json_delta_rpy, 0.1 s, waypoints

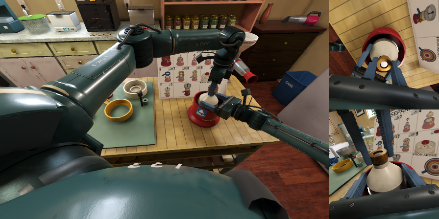R 575 77 125, 31 94 -17, 95 -32 -1, 85. L 576 78 176, -1 0 -100, 100 1 -1, 32. Base. Head 31 48. Camera 97 40 527, 58 34 -74, 51 -86 0

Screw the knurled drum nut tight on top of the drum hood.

{"right": {"position": {"x": 0.0, "y": 0.0, "z": -0.9}, "rotation": {"roll": -0.4, "pitch": -0.4, "yaw": 0.2}, "grip": 0.69}, "left": {"position": {"x": -0.1, "y": 0.5, "z": 0.0}, "rotation": {"roll": 0.0, "pitch": 0.0, "yaw": -27.0}, "grip": 0.00}, "head": {"pan": -0.1, "tilt": 0.0}}
